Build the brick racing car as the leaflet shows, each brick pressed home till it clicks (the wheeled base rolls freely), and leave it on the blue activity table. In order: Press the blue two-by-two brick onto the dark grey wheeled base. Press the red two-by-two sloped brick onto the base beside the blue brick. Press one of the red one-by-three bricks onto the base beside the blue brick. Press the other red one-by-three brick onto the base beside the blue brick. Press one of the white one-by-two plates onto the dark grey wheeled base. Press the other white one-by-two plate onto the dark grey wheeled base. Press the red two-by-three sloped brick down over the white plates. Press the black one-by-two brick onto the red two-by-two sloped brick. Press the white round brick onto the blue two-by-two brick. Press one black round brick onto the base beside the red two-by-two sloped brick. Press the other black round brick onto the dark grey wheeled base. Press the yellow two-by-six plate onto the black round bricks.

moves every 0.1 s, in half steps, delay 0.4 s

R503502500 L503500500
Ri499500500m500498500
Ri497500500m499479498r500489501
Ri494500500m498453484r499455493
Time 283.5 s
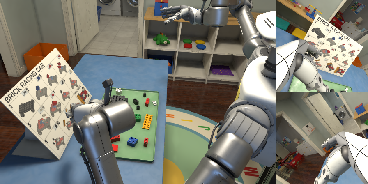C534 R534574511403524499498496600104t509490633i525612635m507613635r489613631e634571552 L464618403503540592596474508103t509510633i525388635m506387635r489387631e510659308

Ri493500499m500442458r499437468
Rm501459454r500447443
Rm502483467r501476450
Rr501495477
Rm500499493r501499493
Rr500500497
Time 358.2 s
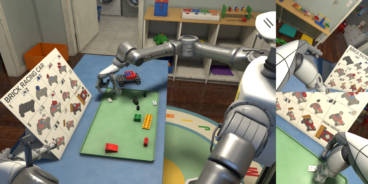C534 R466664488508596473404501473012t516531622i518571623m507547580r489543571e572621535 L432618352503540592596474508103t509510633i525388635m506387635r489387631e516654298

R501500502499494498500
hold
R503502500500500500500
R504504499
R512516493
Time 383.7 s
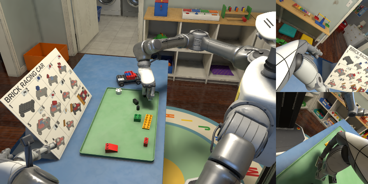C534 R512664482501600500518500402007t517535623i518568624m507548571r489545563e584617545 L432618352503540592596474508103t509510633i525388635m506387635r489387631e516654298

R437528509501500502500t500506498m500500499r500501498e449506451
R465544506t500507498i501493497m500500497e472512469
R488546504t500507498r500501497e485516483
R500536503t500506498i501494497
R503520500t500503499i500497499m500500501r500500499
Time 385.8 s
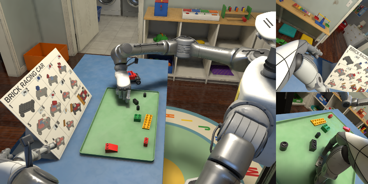C534 R490673486501600500517500401021t515525622i517576624m507547580r489543571e566621530 L433618352503540592596474508103t509510633i525388635m506387635r489387631e516654298

R501458502499512498500t500502500i500498500
R500460503501530494500t501505500i501495500
R499478506500548490500t501505500
R498490507498562487500t500501500i500499500e527484527
R497496510497568485500t500504499i500496499m500500498r500500499e531484529
R497498510495568486500t500502500i500499500m500501500r500500501e531484529
R497500510494568489500t500502500i500498500m500500501r500500501
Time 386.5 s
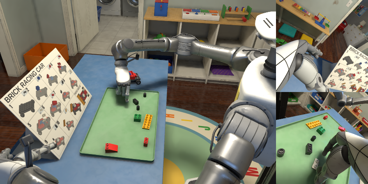C534 R490666486504600500502500400016t516528622i518573624m507547580r489543571e569617533 L433618352503540592596474508103t509510633i525388635m506387635r489387631e516654298

R497498510493568490500t500505499i500496499m500500499r500500498
R497496510490570490500t500501500i500499500m500500501r500500499
R500498510488570491500t500499500r500500501
R501500512490568493500m500500501r500500502
R500500510488564494500r500500501
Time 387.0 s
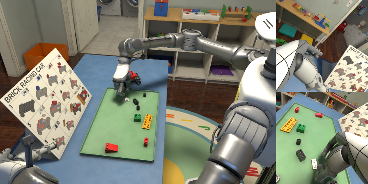C534 R489665488514599491445500417011t516531622i518571623m507547580r489543572e578613541 L432618352503540592596474508103t509510633i525388635m506387635r489387631e516654297

R502500509488558497500e527480517
R502500506492546499500
R502500503494532499500
R504504502496516501500
R501502502498506501500
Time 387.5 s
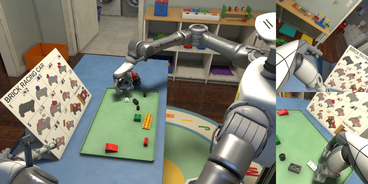C534 R488664490510595471405501468011t516531622i518570623m507547580r489543572e588608548 L432618352503540592596474508103t509510633i525388635m506387635r489387631e516654298

R503500500
hold
R503502498
R510514490500502500500
R517528483500504500500
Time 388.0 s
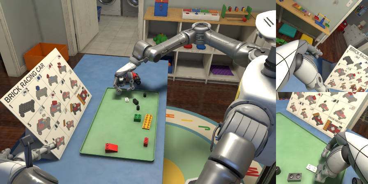C534 R488664490506594467402500483011t516531622i518570623m507547580r489543572e590608549 L432618352503540592596474508103t509510633i525388635m506387635r489387631e517654298

R519536481500506500500
R517536483498506501500
R512532489
R508528494
R503516498500500500500
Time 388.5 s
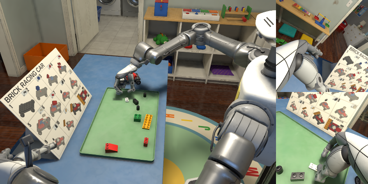C534 R490667488505594467401500484011t516531622i518570623m507547580r489543572e591611549 L433618352503540592596474508103t509510633i525388635m506387635r489387631e517654298

hold
hold
Rt500501500i500499500
Rt501505500i501495500
hold
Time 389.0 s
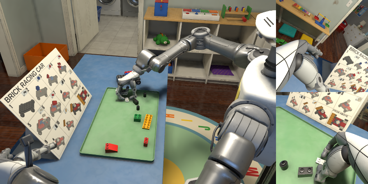C534 R491674486504594467401500487011t516531622i518570623m507547580r489543572e592615549 L433618352503540592596474508103t509510633i525388635m506387635r489387631e517654298

Rt501505500i501495500
Rt501505500i500495500
Ri500495500
Rt501504500i500495500
Rt500502500i500498499
Rt500505498i501495497m500500498r500500497
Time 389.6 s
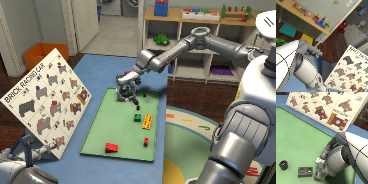C534 R491674486504594467401500487001t518538622i519563624m507547580r489543572e592615549 L433618352503540592596474508103t509510633i525388635m506387635r489387631e517654298

Rt500506497i501494496m500500496
Rt500506497r500500497
Rt500508498i501492497m500500497r500500497
Rt501508498m500500497r500500497
Rt501508498m500500497r500500497
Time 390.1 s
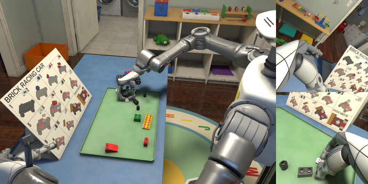C534 R491674486504594467401500487001t518538622i519563624m507547578r489543569e592615549 L433618352503540592596474508103t509510633i525388635m506387635r489387631e517654298

Rt501508497m500500497r500501497
R503500500t501508497m500500497r500501497
R503490500
R502478503500502500500t501507497m500500497r500501497e497476500 Le494496499
R500466510500508500500
